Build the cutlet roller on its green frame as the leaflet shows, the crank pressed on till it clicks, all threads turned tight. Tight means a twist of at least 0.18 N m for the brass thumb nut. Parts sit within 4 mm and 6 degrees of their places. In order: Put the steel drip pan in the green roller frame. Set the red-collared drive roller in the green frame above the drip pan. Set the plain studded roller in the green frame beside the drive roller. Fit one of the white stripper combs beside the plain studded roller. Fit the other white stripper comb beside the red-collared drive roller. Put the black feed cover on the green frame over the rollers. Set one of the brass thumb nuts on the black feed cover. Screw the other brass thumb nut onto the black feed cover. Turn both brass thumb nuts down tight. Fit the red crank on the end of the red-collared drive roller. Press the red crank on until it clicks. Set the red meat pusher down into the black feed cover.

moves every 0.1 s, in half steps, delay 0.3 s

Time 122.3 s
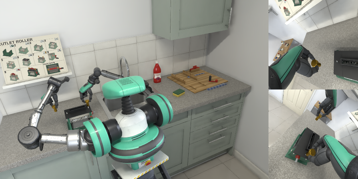C528 R407675553499600499405499468012t515528624i515565625m506545563r490543556l478542551e505664570 L361664523501600500585499448012t516472624i516435625m506455562r490457556l478459551e367654435

R500510500499508498500
R502504499499542498500
R503502501499580498500e523470506
R503502501502602499500
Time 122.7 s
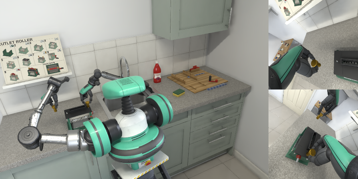C528 R407678553499600499405499469012t514529624i515566625m506545563r490543556l478542551e506665570 L361664523501600500585499448012t515472624i516435626m506455562r490457556l478459551e367654435

R503502501502600499500
R503502501500564500500
R501502502500526500500
hold
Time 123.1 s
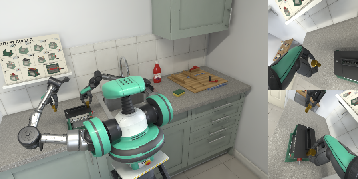C528 R407678552500600499405500533011t513529624i515566625m506545563r490543556l478542551e508658570 L361664523501600500585499448012t515472624i516435626m506455562r490457556l478459551e367653435

R503502501t503512497
Rt502509498i502490498
Rt500503499i500496499
Rt499499500i500501500
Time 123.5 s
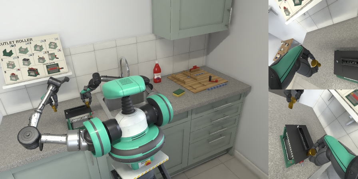C528 R407678553499600499410500543011t514529624i515566625m506545563r490543556l478542551e507657569 L361664523501600500585499448012t515472624i516435626m506455562r490457556l478459551e367653435

hold
Rt499498500i500501500
Rt500497500i500502500
R500498500
hold
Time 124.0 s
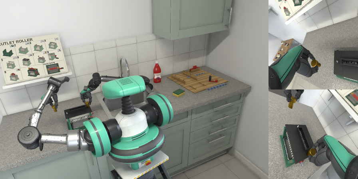C528 R408678553499600499410500543014t513528624i515568625m506545563r490543556l478542551e507657570 L361664523501600500585499448012t515472624i516435626m506455562r490457556l478459551e367653435

R502498499500494500500t501499500i500499500m500499504r500498502l500499501
R502500499500470500500t501499500m500500506r500499504l501498505
R500500500500444500500m500500506r500497505l500499504
R500500500499430503500m500500503r500499502l500499503
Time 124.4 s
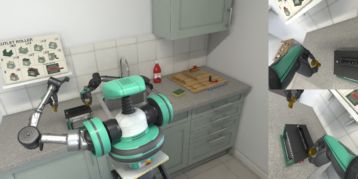C528 R408678553500600499409500542017t513525624i515570625m506544564r490542556l478542551e507657570 L361664523501600500585499448012t515472624i516435626m506455562r490457556l478459551e367653435

R500498500499432503500m500500502r500500502l500500502
R500498500501456502500m500500502r500500502e498510501
R499498498500482500500m500500502l501500502
Rt501500500m500500502r500500502
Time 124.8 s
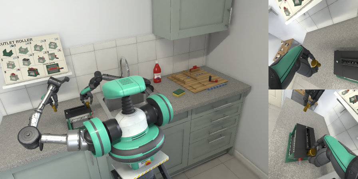C528 R408679553500600499400500499017t514524624i515570626m507544569r490540561l478540555e508663571 L361664523501600500585499448012t515472624i516435626m506455562r490457556l478459551e367653435

R502498499m500500502r500500502l500500502
Rm500500502r500500502l500500502 L504500502t502489497i501513496
Rm500500502r500500502 L514510517
Rr500500502 L527522535500502500500
